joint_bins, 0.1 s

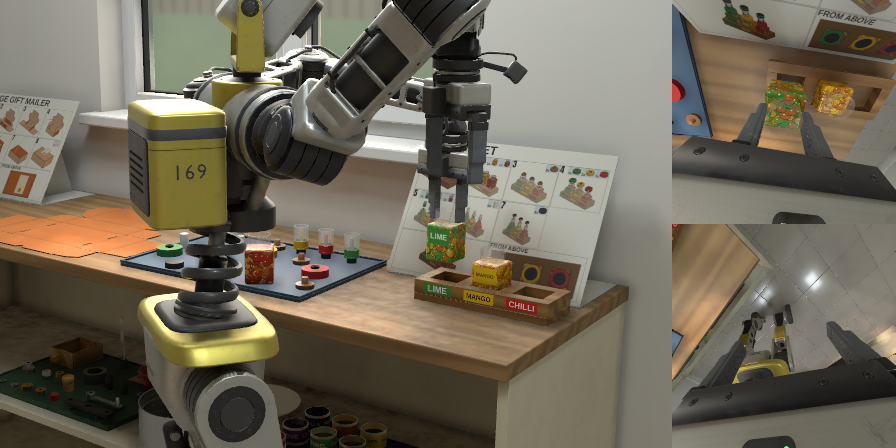R joints -18 130 48 131 -46 81 -119, 280 -197 1179, 0 0 -100, 0 -100 0, 110. L joints 100 42 -106 90 -82 81 -105, 492 211 1013, -1 0 -100, 47 -88 0, 45. Torso joints 474. Base. Camera -405 -1454 1427, 37 90 -23, 93 -37 1

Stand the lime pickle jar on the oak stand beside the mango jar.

128 128 128 128 128 128 128 255 127 126 128 125 128 127 128 91 128 128 128 128
